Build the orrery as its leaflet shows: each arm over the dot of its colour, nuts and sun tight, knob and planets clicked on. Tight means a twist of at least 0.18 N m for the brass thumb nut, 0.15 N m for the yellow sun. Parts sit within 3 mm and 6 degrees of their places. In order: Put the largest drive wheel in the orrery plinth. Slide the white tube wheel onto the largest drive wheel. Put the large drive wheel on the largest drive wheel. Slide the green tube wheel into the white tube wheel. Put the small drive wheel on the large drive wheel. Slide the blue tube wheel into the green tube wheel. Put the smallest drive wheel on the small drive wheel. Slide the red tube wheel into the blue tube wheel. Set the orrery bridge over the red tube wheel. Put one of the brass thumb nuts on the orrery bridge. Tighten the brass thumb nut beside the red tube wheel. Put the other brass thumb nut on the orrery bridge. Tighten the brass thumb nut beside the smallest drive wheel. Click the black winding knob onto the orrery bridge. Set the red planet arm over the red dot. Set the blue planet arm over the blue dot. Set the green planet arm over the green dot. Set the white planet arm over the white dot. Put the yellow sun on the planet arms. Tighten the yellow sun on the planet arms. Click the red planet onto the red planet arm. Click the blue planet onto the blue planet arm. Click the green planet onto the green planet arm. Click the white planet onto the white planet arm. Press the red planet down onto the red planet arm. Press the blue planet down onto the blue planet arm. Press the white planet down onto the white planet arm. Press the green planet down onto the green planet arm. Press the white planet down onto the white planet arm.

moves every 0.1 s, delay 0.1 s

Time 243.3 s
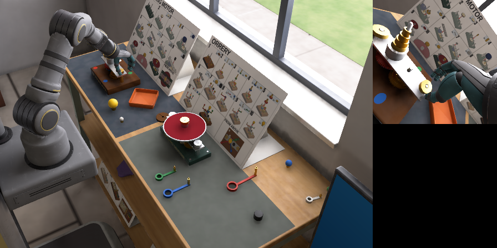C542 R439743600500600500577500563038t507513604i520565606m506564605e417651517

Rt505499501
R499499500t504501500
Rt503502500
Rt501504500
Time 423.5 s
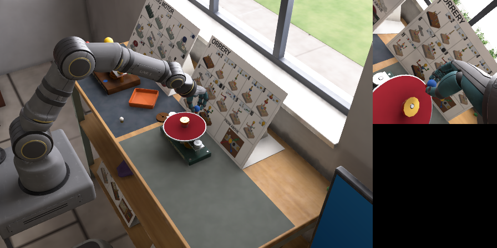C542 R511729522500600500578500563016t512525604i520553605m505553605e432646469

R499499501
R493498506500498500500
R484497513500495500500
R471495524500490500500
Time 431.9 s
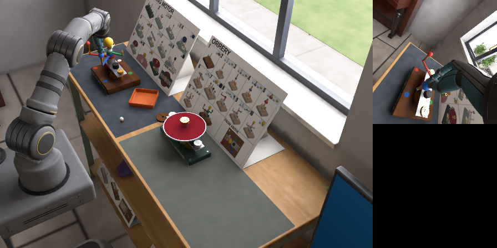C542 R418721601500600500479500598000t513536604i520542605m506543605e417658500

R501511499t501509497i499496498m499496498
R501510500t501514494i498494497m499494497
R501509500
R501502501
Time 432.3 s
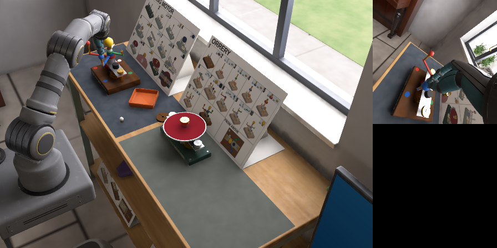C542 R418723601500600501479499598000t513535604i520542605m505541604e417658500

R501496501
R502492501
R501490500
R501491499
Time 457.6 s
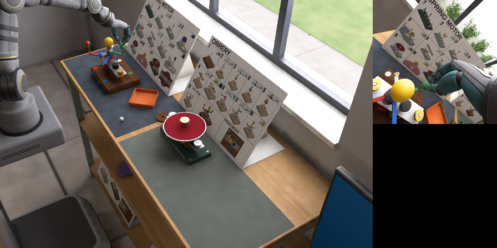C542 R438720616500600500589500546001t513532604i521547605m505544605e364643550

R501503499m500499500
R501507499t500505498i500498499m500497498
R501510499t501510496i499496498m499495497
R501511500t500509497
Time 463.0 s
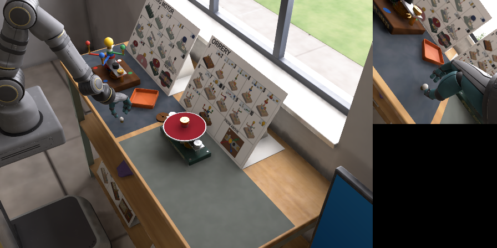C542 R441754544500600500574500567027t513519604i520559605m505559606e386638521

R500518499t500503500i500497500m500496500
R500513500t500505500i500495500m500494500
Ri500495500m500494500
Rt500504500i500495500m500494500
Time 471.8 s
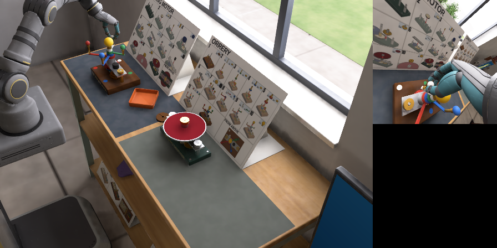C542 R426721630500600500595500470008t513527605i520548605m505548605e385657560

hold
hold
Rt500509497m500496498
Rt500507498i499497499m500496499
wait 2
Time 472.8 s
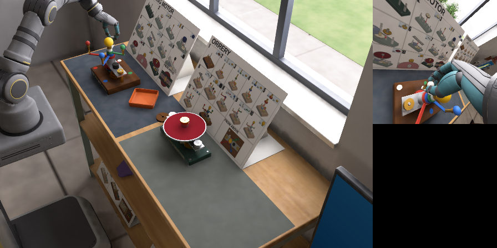C542 R426722630500600501595500470009t513526604i520548605m505548606e385657560

hold
hold
hold
Rt500509498i499496499m500495498
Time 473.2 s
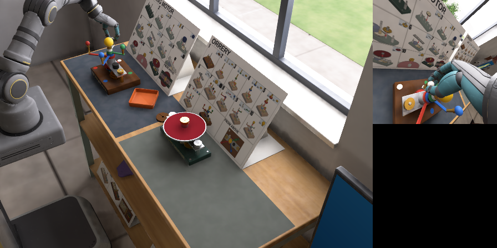C542 R426724629500600501595500470009t513526604i520548605m505548606e385657560

Rt500510497i499495498
Rm500495497
hold
hold
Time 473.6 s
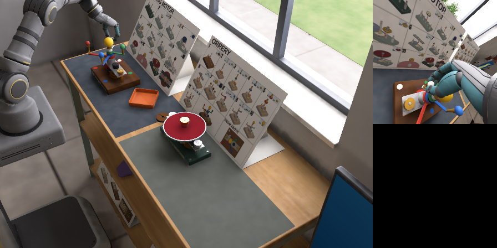C542 R426724629500600501595500470008t513527604i520547605m505548606e385657560

Rm500495498
hold
hold
R500496499
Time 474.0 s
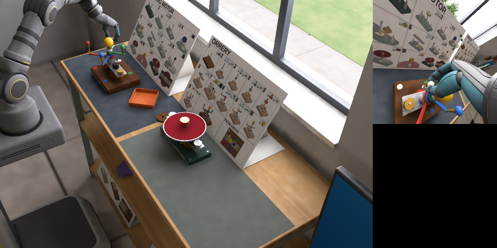C542 R426724629500600501595500470008t513527604i520548605m506548606e385657560

R500492499
hold
R501494499t500507498i499497499m499496498
hold
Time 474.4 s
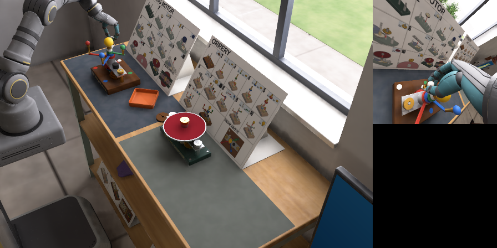C542 R426722629500600501595500470008t513527604i520548605m506548606e385657559

hold
hold
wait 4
R501502501
R502505502
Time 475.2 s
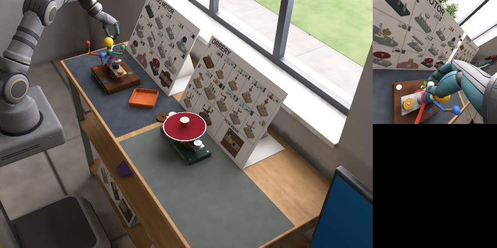C542 R426722629500600500595500470009t513526604i520548605m505548605e385657559

R502507502
R502507501
hold
hold
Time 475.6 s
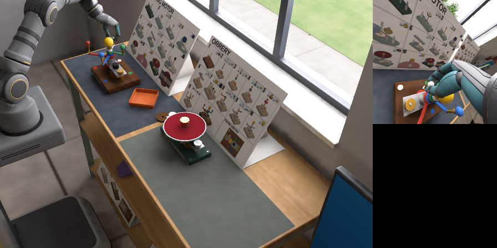C542 R426724630500600500595500470009t513526604i520548605m505548605e385658560

hold
Rt499509498i499496499
Rt499510497
Ri499495498m500495498
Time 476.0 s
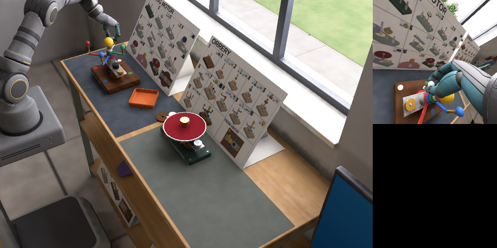C542 R426724630500600501595500470008t512526604i520548605m505548605e385658560

Rt500510497
hold
hold
R500496499
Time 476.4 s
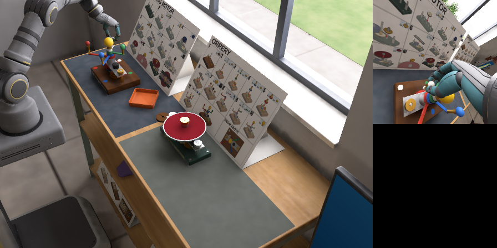C542 R426724630500600501595500470008t512527604i520547605m505548605e385658560

R500492499
R500491499
hold
Rt501508498i499496499
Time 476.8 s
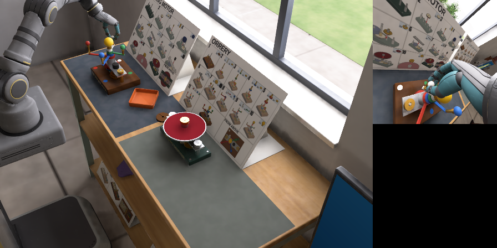C542 R426722630500600500595500470008t512527604i520548605m505548605e385658560

Rt501507498i499497499m500496499
hold
hold
hold
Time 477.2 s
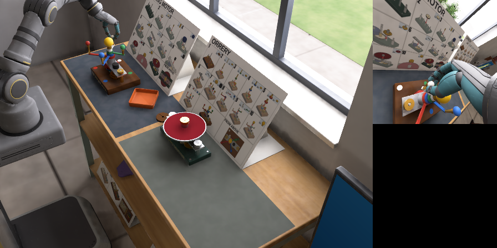C542 R426722630500600500595500470009t512527604i520548605m505548606e385657560

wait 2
R500502499
R500505498
R500507498
R500507498
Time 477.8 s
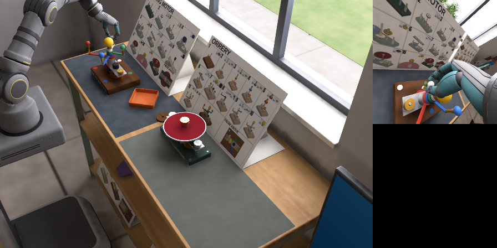C542 R426723630500600500595500470009t512527604i520548605m505548606e385658560

hold
hold
R501501499
Rt500508498i499496499m500495498
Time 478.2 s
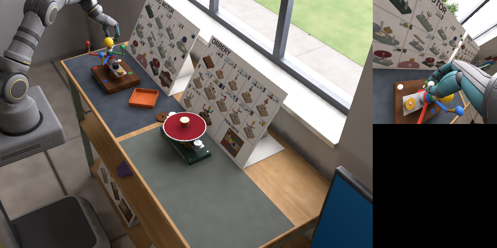C542 R426724630500600501595500470009t513527604i520548605m505548606e385658560

Rt500509497i499495498m500494497
Rt500510497
hold
Ri499496499
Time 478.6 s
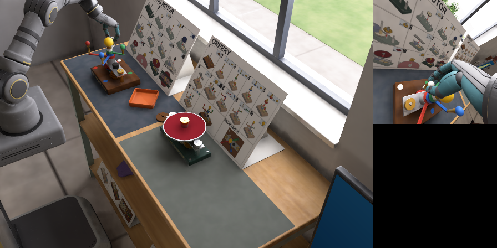C542 R426724630500600501595500470008t512527604i520547605m506547605e385658560

Rt501510497m499495498
hold
hold
R500496499
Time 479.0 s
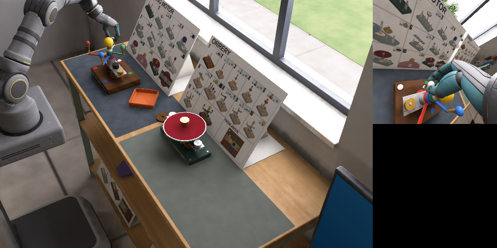C542 R426724630500600501595500470008t513527604i520548605m505547606e385658560

R500492499
R500491499
Rt500506499i499496499m500496498
R501497499
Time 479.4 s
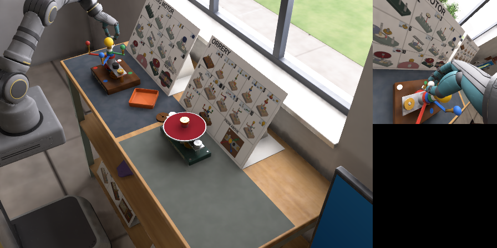C542 R426722630500600500595500470008t513527604i520548605m505548606e385657560

hold
Rt500508498
hold
hold
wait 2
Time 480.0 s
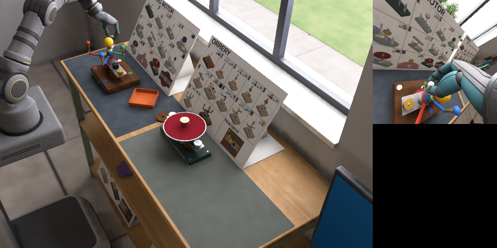C542 R426722630500600500595500470009t512526605i520548606m505547606e385657560

R502502499
R503505499
R503507499
R502507499
hold
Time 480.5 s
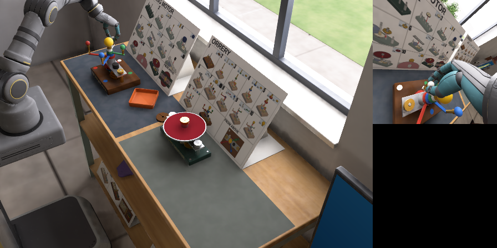C542 R427723630500600500595500470009t512526605i520548606m505547606e385658560

R501502499
hold
hold
hold
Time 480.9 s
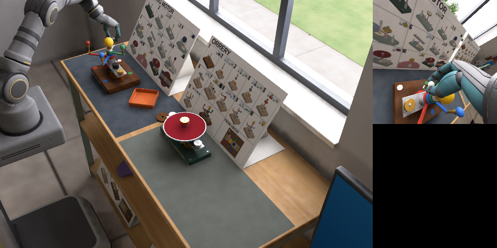C542 R427724630500600500595500470008t512526605i520547606m505547605e385658560

hold
hold
Rt501506499i499498499m500498499
Rt500502500i500499500m500499500
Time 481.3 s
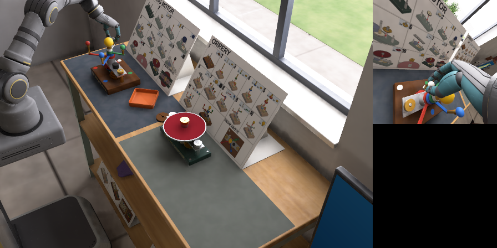C542 R427724630500600500595500470008t512526605i520547606m505547605e385658560

Rt500499500i500501500m500501500
Rt500499500i500501500m500501500
Rt500498500i500502500m500502500
Rt500498500i500503500m500503500
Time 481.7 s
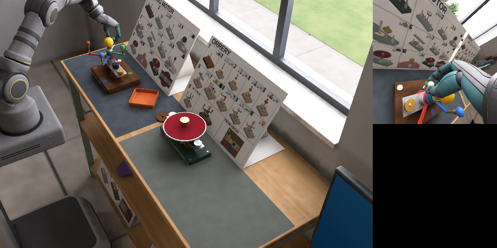C542 R427724630500600500595500470011t512525605i520549606m505549606e385658560

Rt500496500i500504500m500504500
Rt500498500i500505500m500505500
Rt501500500
hold
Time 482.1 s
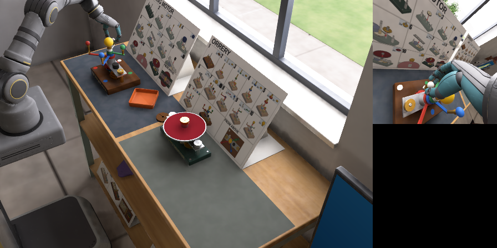C542 R427724630500600500595500470019t512522605i520554606m505553606e385658560

Rt501502500
R500496499
R499492498
R499489498
R500489498
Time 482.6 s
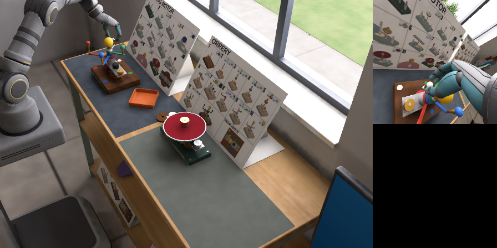C542 R426723630500600501595500470019t513524605i520555606m505555606e385658560

hold
hold
hold
Rt500504500i500496500m500497500
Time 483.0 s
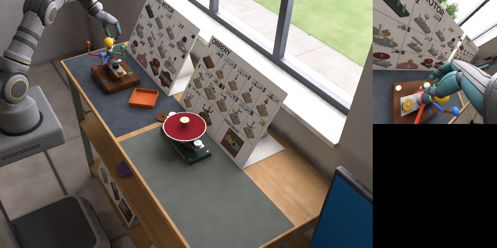C542 R426721629500600500595500470018t513524605i520555606m505555606e385657559

Rt500507500i500493500m500494500
hold
Rt500506499i500493499m500494499
Rt500506499i500493499m500494499
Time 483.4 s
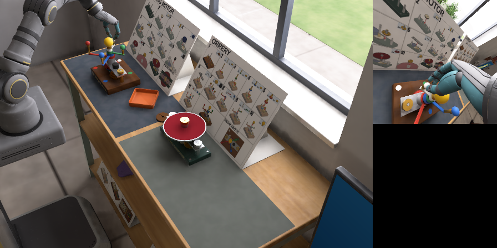C542 R426721629500600500595500470007t513530605i520549606m505549606e385657559

Rt500505500i500494500m500495500
Rt500504500m500496500
R500502499t500501500i500499500m500499500
R500505499t500506498i499496499m500497499
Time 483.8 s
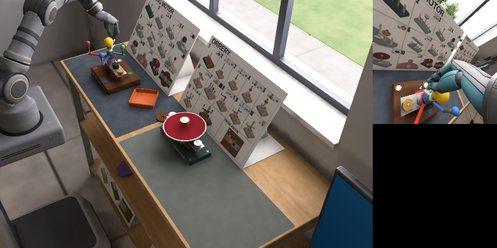C542 R426721629500600500595500470000t513535605i520543606m505544605e385657559

R501508499t501511496i498494498m500495498
R501510499t501510497
R501510499t501512495i498494497m499495497
R501510500t501507498i499496499m499497499
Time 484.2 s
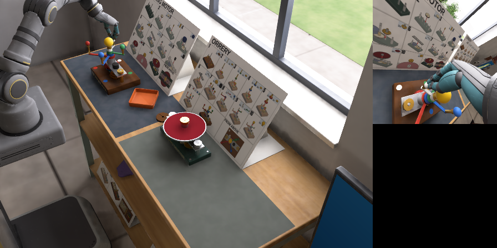C542 R426722629500600501595500470000t513536604i520541605m506542605e385657559

R501510500m500498499
R501508499t501506498
R501503499
R501498499
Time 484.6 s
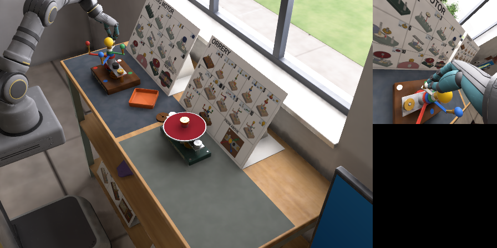C542 R426723629501600501595500470000t513536604i520542606m505542604e385657560

R501494500
R501492500
R501493500
Rt501508497m499497498
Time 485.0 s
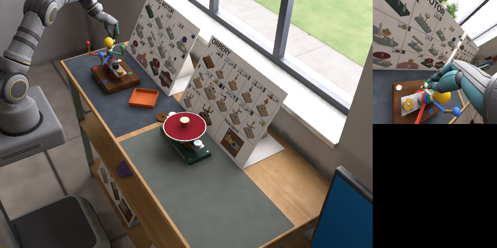C542 R426721630500600500595500470000t513536604i520542605m506542605e385657559

Rt501509496m499496498
Rt501510496i498495498
Rt501510496i498494498m500495498
Rt501511496
R501495498t501508497i499496498m500497498
R501487496t501498500i501505501m500506500
